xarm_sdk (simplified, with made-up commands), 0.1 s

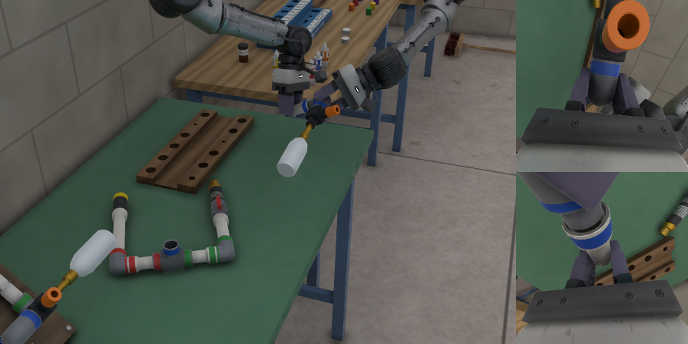R 287 -249 981, 25 -17 -95, 42 -87 27, 25. L 372 -202 1024, -32 -81 -49, -25 -43 87, 34. Base. Camera 1591 -951 1730, -77 36 -53, 44 90 -3
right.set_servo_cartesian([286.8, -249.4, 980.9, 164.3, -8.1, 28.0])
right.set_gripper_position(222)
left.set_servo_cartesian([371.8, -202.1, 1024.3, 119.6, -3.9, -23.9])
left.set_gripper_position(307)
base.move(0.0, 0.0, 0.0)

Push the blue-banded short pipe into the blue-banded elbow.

right.set_servo_cartesian([295.7, -243.7, 986.9, 164.3, -8.2, 28.0])
right.set_gripper_position(3)
left.set_servo_cartesian([371.9, -202.1, 1024.8, 119.5, -4.1, -23.9])
left.set_gripper_position(0)
